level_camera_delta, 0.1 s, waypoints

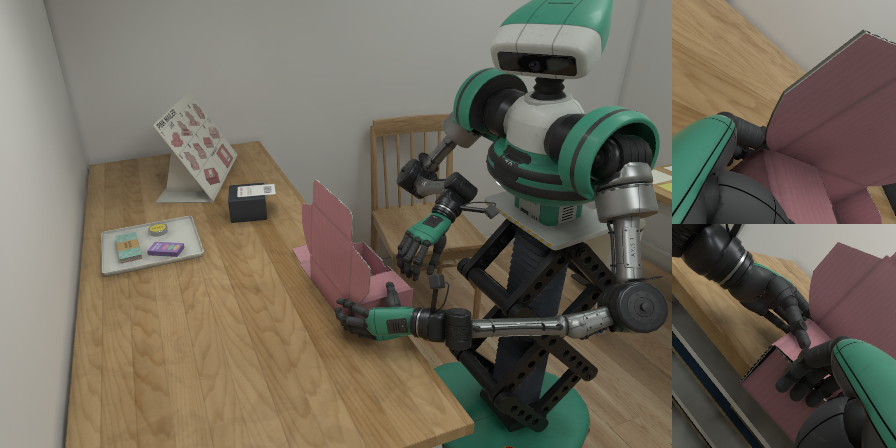R 184 688 1040, -20 96 -21, -68 -29 -67, 51, tips 15 14 124, 21 79 125, 3 80 126, -13 82 121, -28 82 109. L 44 685 940, -39 13 91, 91 -10 40, 96, tips 20 17 120, 23 -99 126, 4 -107 125, -13 -107 122, -28 -104 102. Base. Camera 1605, -1 47 88, 100 2 0

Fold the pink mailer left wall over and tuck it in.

R485465500489467507501t500499500i500501500m500500500r500500500l500502500 L500508502500500499495t493490502i496494498m500500500r500501500l500500500 B499500500
